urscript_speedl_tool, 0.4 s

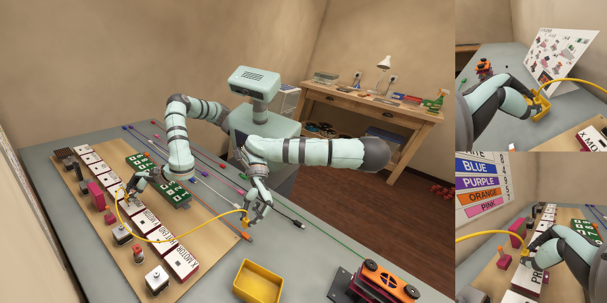R -259 492 487, -50 70 -52, -72 1 70, 4, tips 13 27 104, 13 50 105, 5 37 53. L 100 411 359, -48 71 -52, -74 0 68, 4, tips 13 -27 104, 13 -50 105, 5 -38 53. Base. Camera 565, 6 51 86, 99 -12 0

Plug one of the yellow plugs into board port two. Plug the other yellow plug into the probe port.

speedl(in_tool([-0.015, 0.000, 0.016, 0.01, 0.00, -0.02]), a=5) # right
rq_move(255) # right
set_thumb([0.000, 0.000, 0.000]) # right
set_index([0.000, 0.000, 0.000]) # right
set_middle([0.000, 0.000, 0.000]) # right
speedl(in_tool([0.000, 0.000, 0.000, 0.00, 0.00, 0.00]), a=5) # left
rq_move(255) # left
set_thumb([0.000, 0.000, 0.000]) # left
set_index([0.000, 0.000, 0.000]) # left
set_middle([0.000, 0.000, 0.000]) # left
set_base([0.000, 0.000, 0.000])
